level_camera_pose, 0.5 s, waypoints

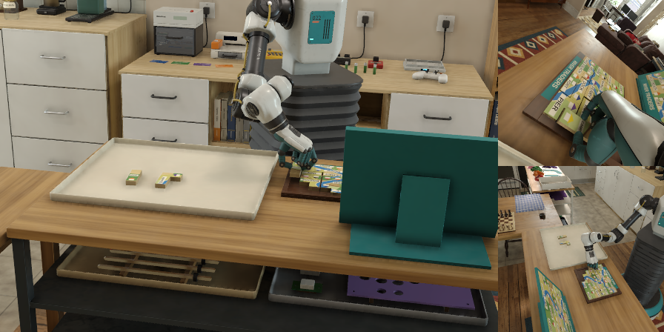R 153 684 1802, -2 100 4, 99 2 -15, 13, tips 18 27 107, 17 65 108, 6 45 63, -10 43 55, -22 42 51. Base. Camera 708, 1 35 94, 100 -3 0
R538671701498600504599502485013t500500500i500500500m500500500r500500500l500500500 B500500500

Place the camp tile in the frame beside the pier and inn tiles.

R540672700498600504599502485000t501509495i502489495
